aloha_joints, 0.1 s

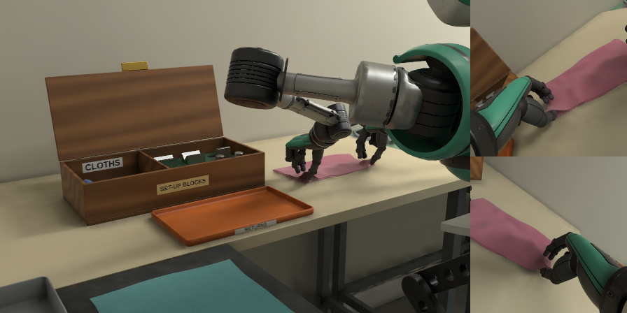R joints 80 56 -87 130 22 -71 86, 505 -108 28, 25 9 -96, 97 0 26, 22, tips 15 28 124, 23 66 125, 6 65 125, -10 40 66, -22 39 60. L joints 115 52 -123 130 26 -63 104, 503 115 26, 25 -9 -97, -97 0 -25, 22, tips 15 -28 124, 23 -66 125, 6 -65 125, -10 -41 66, -21 -39 60. Torso joints 203. Base. Camera -514 946 434, 82 -50 -27, -52 -85 -1
[2.013, 0.901, -2.153, 2.272, 0.460, -1.095, 1.814, 0.23, 0.015, -0.028, 0.124, 0.023, -0.066, 0.125, 0.006, -0.065, 0.125, -0.010, -0.041, 0.066, -0.021, -0.039, 0.060, 1.398, 0.981, -1.517, 2.267, 0.383, -1.240, 1.494, 0.23, 0.015, 0.028, 0.124, 0.023, 0.066, 0.125, 0.006, 0.065, 0.125, -0.010, 0.040, 0.066, -0.022, 0.039, 0.060, 0.203, 0.000, 0.000, 0.000]

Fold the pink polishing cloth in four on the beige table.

[2.031, 0.908, -2.146, 2.281, 0.545, -1.089, 1.775, 0.23, 0.015, -0.028, 0.124, 0.024, -0.066, 0.125, 0.006, -0.065, 0.125, -0.010, -0.041, 0.066, -0.021, -0.040, 0.059, 1.401, 0.984, -1.511, 2.272, 0.415, -1.246, 1.485, 0.23, 0.015, 0.028, 0.124, 0.023, 0.066, 0.125, 0.006, 0.065, 0.125, -0.010, 0.041, 0.065, -0.021, 0.039, 0.059, 0.203, 0.000, 0.000, 0.000]
